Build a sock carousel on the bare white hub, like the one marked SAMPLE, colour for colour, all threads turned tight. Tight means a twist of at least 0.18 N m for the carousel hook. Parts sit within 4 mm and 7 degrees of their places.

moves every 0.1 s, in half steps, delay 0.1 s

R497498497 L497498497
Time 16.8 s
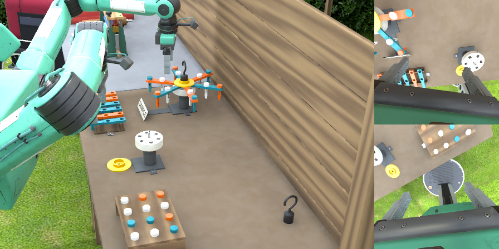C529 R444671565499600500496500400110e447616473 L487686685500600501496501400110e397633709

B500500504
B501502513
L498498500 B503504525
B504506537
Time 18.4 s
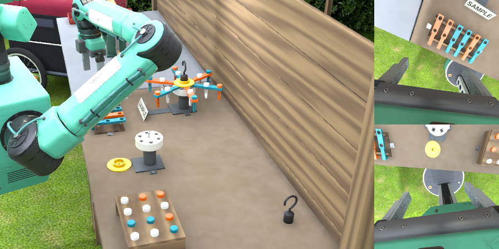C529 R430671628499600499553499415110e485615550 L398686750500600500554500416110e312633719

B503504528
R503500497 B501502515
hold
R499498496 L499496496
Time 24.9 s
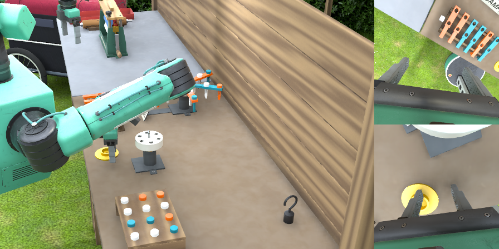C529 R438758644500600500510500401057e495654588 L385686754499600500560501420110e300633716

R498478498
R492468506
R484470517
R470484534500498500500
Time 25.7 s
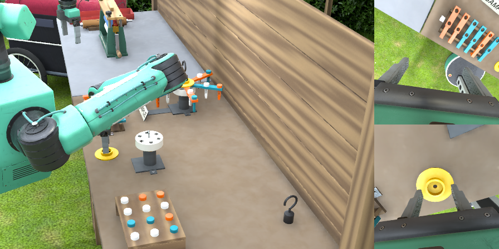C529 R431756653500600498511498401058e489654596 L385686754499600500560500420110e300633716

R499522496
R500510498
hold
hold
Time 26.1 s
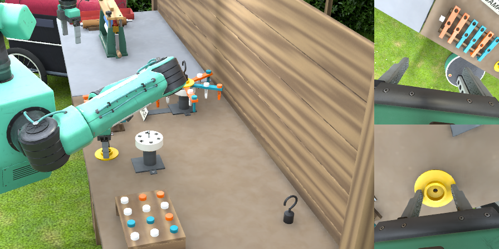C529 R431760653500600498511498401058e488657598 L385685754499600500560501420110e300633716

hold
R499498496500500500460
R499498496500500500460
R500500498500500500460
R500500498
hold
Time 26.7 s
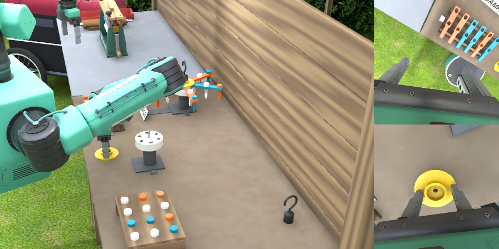C529 R431760653500600498511498401058e488657598 L385686754499600500560501420110e300633716

hold
R498498498500500500460
R498498498500500500490
R500498498500500500490
R500498498500500500490
hold
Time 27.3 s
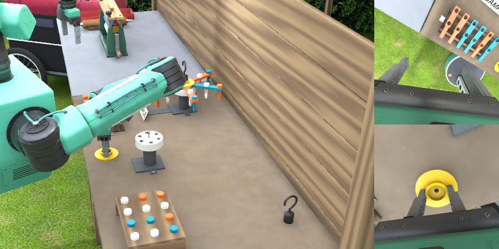C529 R431760653500600498511498401042e488657598 L385686754499600500560501420110e300633716

hold
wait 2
R499482496
R501462494
R512430482
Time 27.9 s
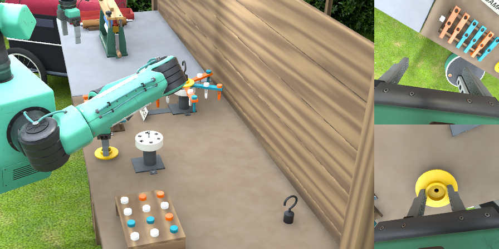C529 R430758653500600498511498401042e488656598 L385686754499600500560501420110e300633716

R526402465
R550390435e538428406
R571388412500500500500e545430373
R583388398e547442349
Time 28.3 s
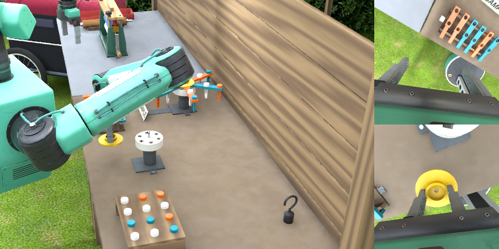C529 R439737644500600499511499401042e494644585 L385686754499600500560500420110e300633716

R586390394500500500500e537452336
R584390394e524460331
R584392394e512474330
R586404394e503492334
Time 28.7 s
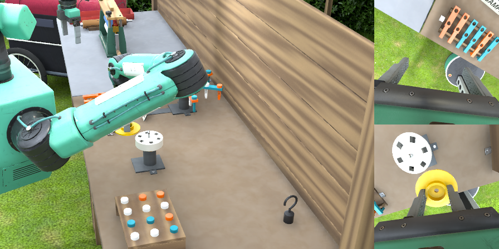C529 R457713622500600500511500401042e502633549 L385686754499600500560500420110e300633716

R586424394e497510343
R588456395500500498500e493532353
R588484395e490550362
R588498393e484558373
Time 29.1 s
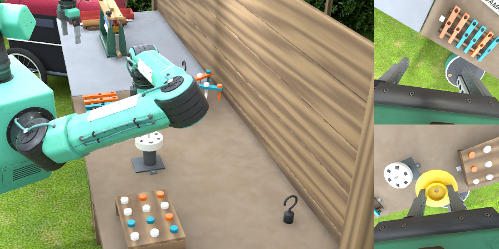C529 R476700600500600500512500401042e502635514 L385686754499600500560500420110e300633716

R588500393e476562382
R586500394e469564392
R585500396e463562399
R582500400e462560413
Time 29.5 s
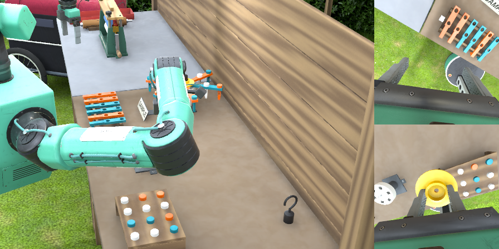C529 R494700578500600501512501401042e497648487 L385686754499600500560501420110e300633716

R574500408e466554433
R553500436e477534458
R531500464
R512500484
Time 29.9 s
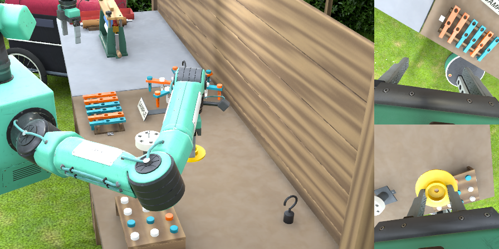C529 R508700562500600501512501401042e489659472 L385685753499600500560501420110e300633716

R503500495500500500500
hold
hold
hold
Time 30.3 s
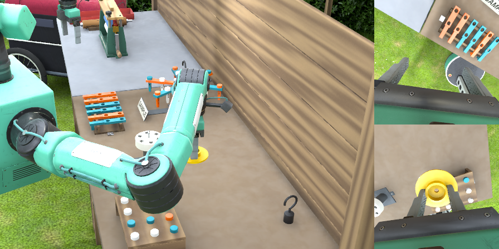C529 R509700561500600500512500401042e488661471 L385685754499600500560501420110e300633716

L496500499
L492500500500498500500
L487502501
L481506502500496500500e490504498
L477508503500494498500e484506496
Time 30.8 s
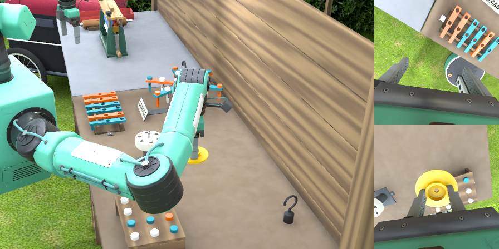C529 R509700561500600500512500401042e488661471 L384686754499600500560501420110e299634716

L472510504498494498500e480510496
L468516505498494500500e479514495
L464520504498492500500e475518494
L465522502498490498500e472522496
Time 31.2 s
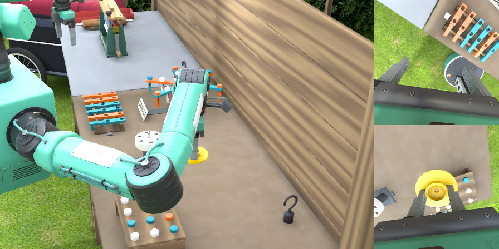C529 R509700560500600500512500401042e489661471 L378689755500600499564499423110e294637715

L463528500497490497500e470528495
L464534498497492497500e470532495
L466538494495492497500e472538498
L471540491494492499500e474538498
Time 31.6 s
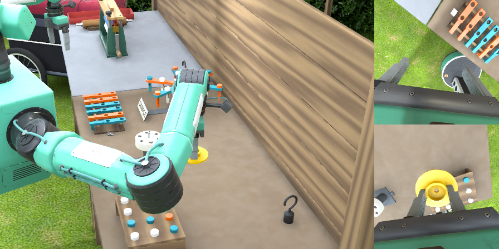C529 R509700561500600500512500401042e489661471 L371695755503600497569496428110e287643713

L476546486494494499500
L484550482493496496500e479550501
L490552479493496496500e483556504
L499554475493498496500e490558508
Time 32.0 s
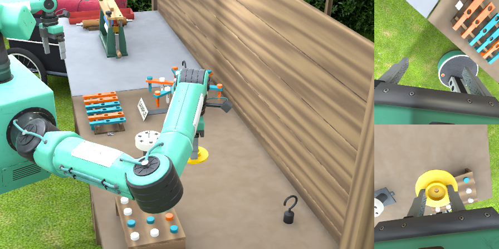C529 R509700561500600500512500401042e489660471 L366706753505600492572491431110e281653713

L509554471493502496500e494558509
L518552465493504496500e501562513
R498498498 L525550461493504496500e509564516
L534548459493506496500e518562520
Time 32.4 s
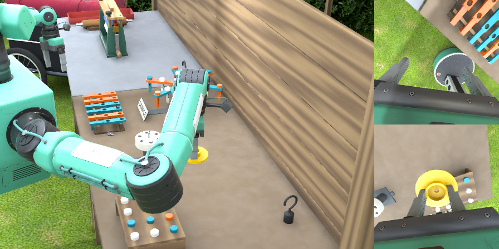C529 R509700561500600500512500401042e489661471 L368718747508599487572485432110e279665715

L541544456495510497500e523556524
L548540453497512497500e530554523
Re500498502 L552532450497512497500e536548523
L553528448498514498500e541542526
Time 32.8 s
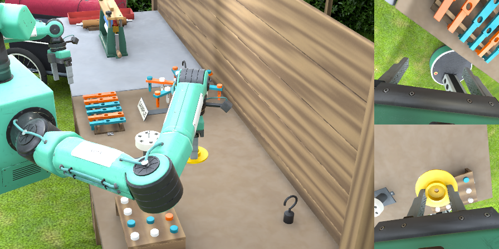C529 R509700561500600500512500401042e489660471 L377728738509598482567480428110e284677719

L555520449500516498500e545532527
L553518448502516498500e550524526
L552512452504516499500e554520525
L550508452504518499500e552510524
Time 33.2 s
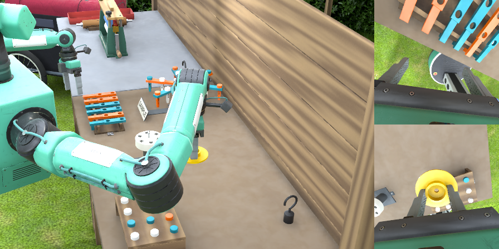C529 R509700561500600500512500401042e488660471 L389734728508598481558480421110e293684724

L546504453506518499500e554504523
L541500456508516502500e550498522
L536498461508514502500e549492519
L531496464508514500500e550488515
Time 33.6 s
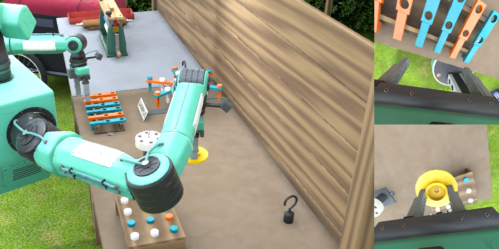C529 R509700560500600500512500401042e488660471 L400735718505599484547484413110e304685729

L526496467508514500500e542486514
L523496472510514502500e542484514
L520494476510512502500e542482512
L517494479508510502500e533482509
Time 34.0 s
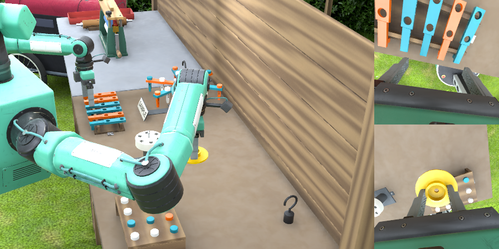C529 R509700560500600500512500401042e488661471 L406735711503600491538490408110e313682732

L512494482508508502500e531484507
Re502498502 L507496485508508502500e525484506
L505496489506506501500e521486505
L504494493506504501500e516490502
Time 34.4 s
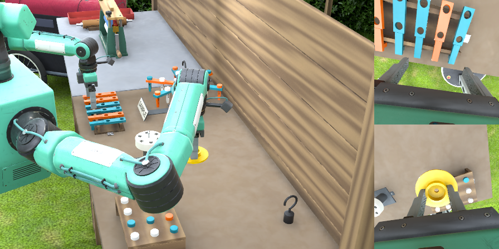C529 R509700560500600500512500401042e488660471 L409734707500600497532497405110e320678734

L503496495504504499500e514492501
L501498494e508492500
L498498498502502500500
hold
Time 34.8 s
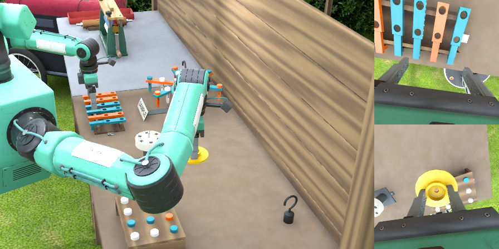C529 R509700560500600500512500401042e488660471 L410734706500600500529500404110e322676734

L498498500500500500500
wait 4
L497498497
hold
hold
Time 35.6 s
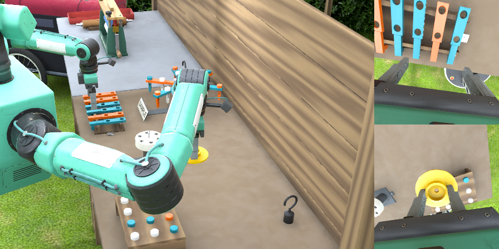C529 R509700560500600500512500401042e488661471 L410734706500600500529500404110e322675734

L498498500
hold
L498498502500500500460
L495500505500500500460
L492502506500500500460
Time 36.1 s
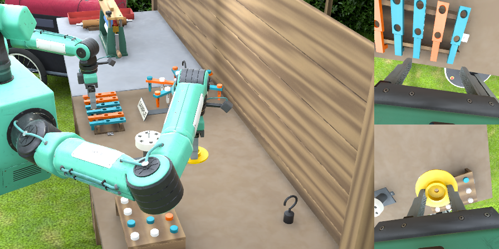C529 R509700560500600500512500401042e488661471 L410733706500600500529500404087e322675734

L494516507500500500460
L495530505500500500477
L498546502
L498558500
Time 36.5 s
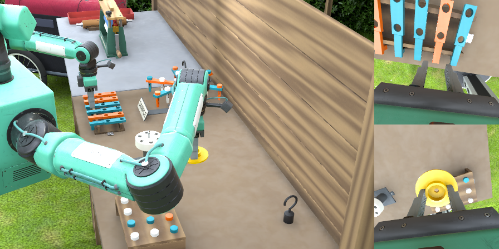C529 R509700560500600500512500401042e488661471 L409738708500600500529500404035e321677734

L498558500
L498552500
L498534498
L500518498
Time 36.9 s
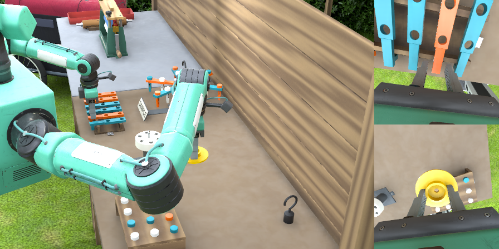C529 R509700560500600500512500401042e488661471 L409751708499600500529500404035e321681734

hold
L498500500
hold
hold
L498498500498498500466
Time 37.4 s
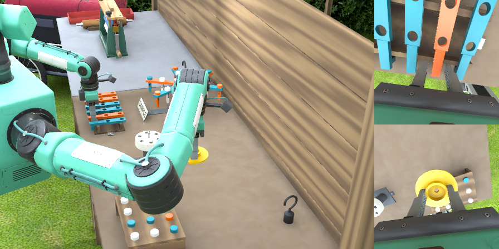C529 R509700560500600500512500401042e488661471 L409752708500600500529500404035e322682734

hold
L498498500500500498500
hold
hold
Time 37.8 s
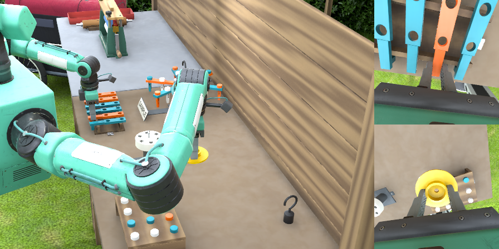C529 R509700560500600500512500401042e488661471 L409752708500600500529500404017e321682734

hold
L498484500
L498466498
L500434498e504472501
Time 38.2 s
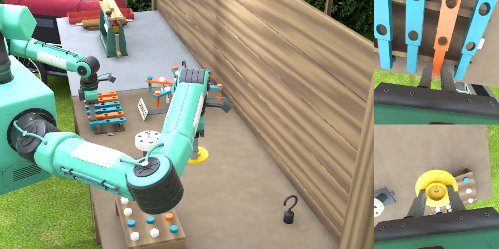C529 R509700560500600500512500401042e488661471 L409751708500600500529500404017e321682734

L503408495
L521396478500494502500
L543400456500490502500
L570420436500486502500
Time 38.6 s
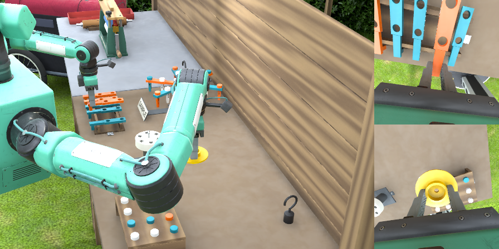C529 R509700560500600500512500401042e488660471 L411733706500600500531499405017e323675734

L586448421500482500500e627470502
L591474414500480500500e635476494
L592490412500480500500e635482484
L592498412500480498500
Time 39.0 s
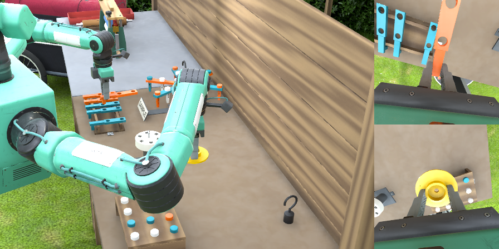C529 R509700560500600500512500401042e488660471 L429721690499600500543500410017e348669735

L591498414498480498500
L591498414498480498500
L591500414500480500500
L591500414500480500500e616494440
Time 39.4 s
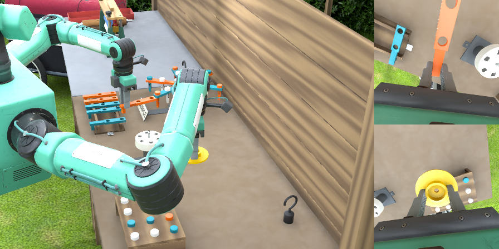C529 R509700560500600500512500401042e488661471 L450721672499600500556500417017e377667728

L591498414498480498500e607492434
L586498421498480498500e596492432
L575498431500482498500e580500436
L552498452500488498500e556502451
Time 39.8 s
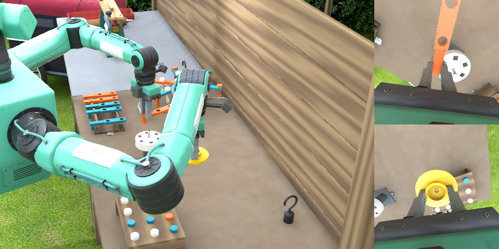C529 R509700560500600500512500401042e488660470 L471721653499600500568501427017e401666714

L526498475
L510498494
L500498500
hold
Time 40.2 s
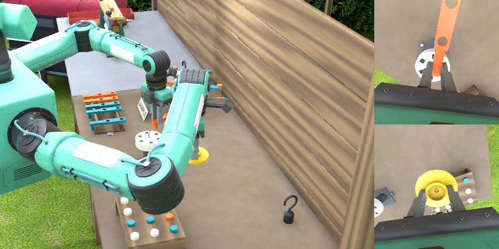C529 R509700560500600500512500401042e488660471 L479721646499600500572501431017e409666707

hold
hold
hold
hold
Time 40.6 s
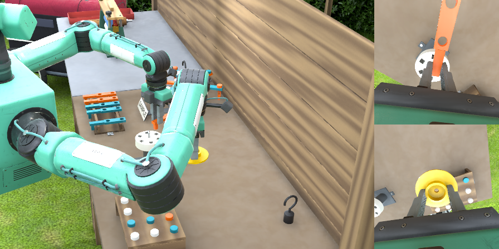C529 R509700560500600500512500401042e488660471 L479721646499600500572500430017e409666707

L495496503
hold
L498498502
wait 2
L499506506500496498500
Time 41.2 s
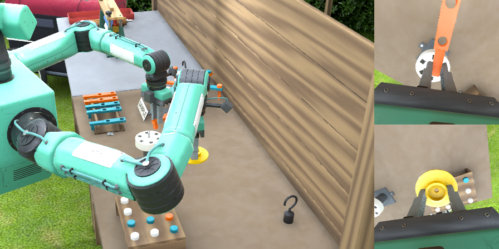C529 R509700560500600500512500401042e488660471 L479721647499600500572500430017e408666707

L499516512
L497526512500496498500
L497532505
L498536502
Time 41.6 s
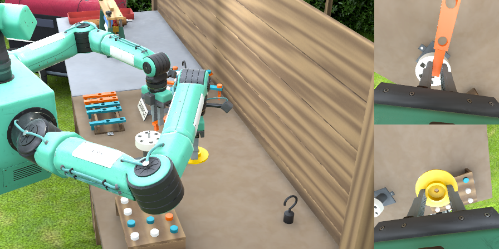C529 R509700560500600500512500401042e488660471 L479724649500600500574500432017e408668708

L498534502
L498528500
L498520500
L498508502
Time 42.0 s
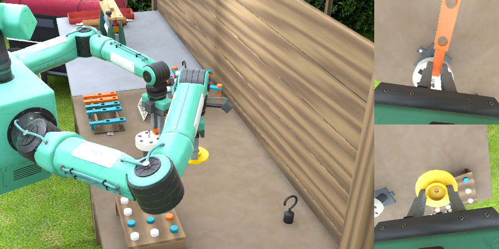C529 R509700560500600500512500401042e488660471 L479732649500600500574500432017e408672708

L496500501498500500500
hold
hold
L498500500500500500511
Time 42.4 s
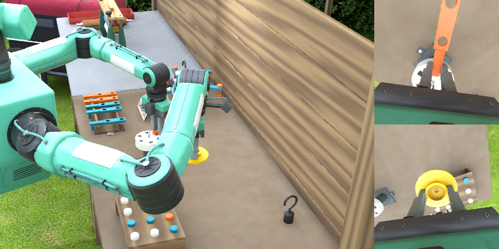C529 R509700560500600500512500401042e488660471 L479733649500600500574499433017e408673708

hold
hold
hold
hold
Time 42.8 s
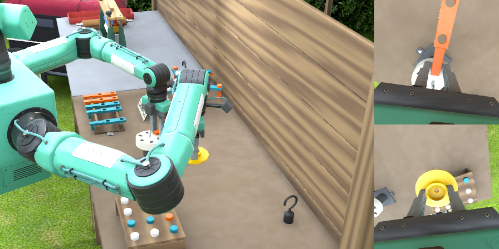C529 R509700560500600500512500401042e488660471 L479733649500600500574500432028e408673708

hold
L498484502
L498472502
L496474501
L490484506500502500506
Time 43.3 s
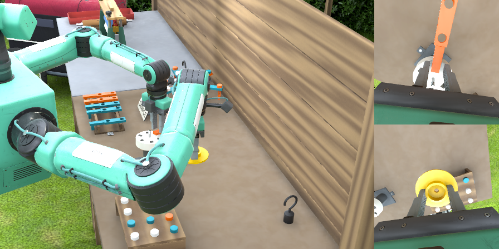C529 R509700560500600500512500401042e488660471 L479730649500600500574499433028e408672708

L471494520500506500500e480492518
L448498537500510500500e457494537
L422498554500516500500e432500554
L404498568500522500500e412498562
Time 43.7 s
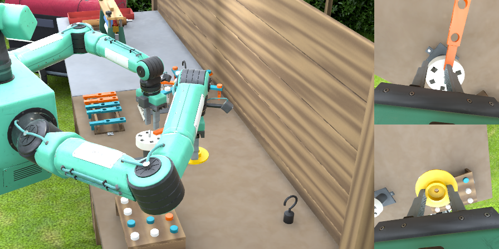C529 R509700560500600501512501401042e488660471 L471729654500600500570499428034e402670713

L397498575502524500500
L397498575502524500500
L397498575500524500500
L395498575500524500500
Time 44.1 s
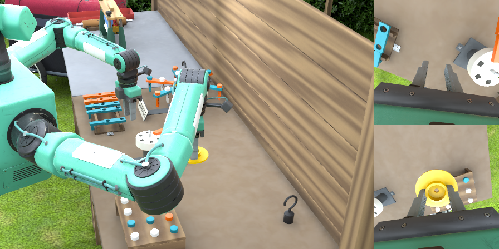C529 R509700560500600501512501401042e488661471 L450729670501600500556500417034e380670726

L395498575502524502500e375504537
L397500575502524502500e373502526
L399508575500524500500e369508515
L404520570500522500500e371516508
